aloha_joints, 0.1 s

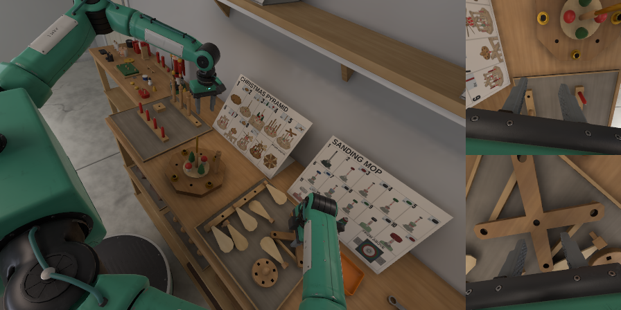R joints 85 61 -96 91 -93 79 -105, 609 -427 56, 1 0 -100, -70 -71 -1, 52. L joints 114 28 -111 91 111 -80 -47, 622 119 236, 1 -1 -100, -97 26 -1, 48. Torso joints 617. Base. Camera 181 -432 773, 52 42 -74, 74 -65 14
[1.993, 0.490, -1.942, 1.595, 1.937, -1.393, -0.826, 0.43, 1.477, 1.072, -1.672, 1.589, -1.624, 1.376, -1.835, 0.47, 0.617, 0.000, 0.000, 0.000]

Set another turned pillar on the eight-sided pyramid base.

[1.992, 0.570, -1.961, 1.563, 1.924, -1.418, -0.931, 0.43, 1.478, 1.072, -1.672, 1.589, -1.623, 1.377, -1.836, 0.47, 0.617, 0.000, 0.000, 0.000]
